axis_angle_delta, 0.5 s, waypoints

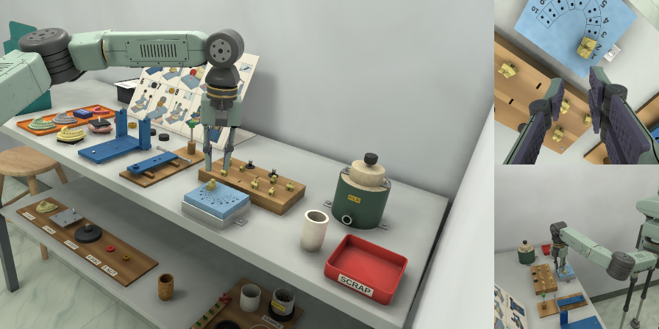R 644 -321 93, 1 -1 -100, -34 94 -1, 26. Base. Camera -88 -561 461, 88 20 -43, 27 -96 10

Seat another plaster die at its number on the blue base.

position: 8.8 0.1 -0.5; rotation: 0.01 0.02 1.00 41.8
base: 0.0 0.0 0.0
